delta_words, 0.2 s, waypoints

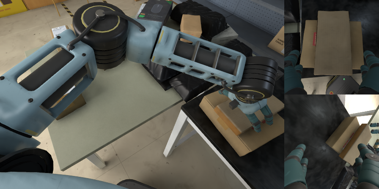R 561 409 165, -49 86 16, -81 -52 27, 112, tips 18 -66 131, 19 66 131, -19 66 131, -19 -66 131. L 319 425 253, 45 87 23, 45 1 -89, 112, tips 19 76 125, 19 -76 125, -19 -76 125, -19 76 125. Camera 600, 0 82 57, 100 0 0

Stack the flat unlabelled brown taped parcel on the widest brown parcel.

R right 0 tipaway 0t500500500i500500500m500500500r500500500 L left 48 up 29 near 8 tipaway 0t500500500i500500500m500500500r500500500
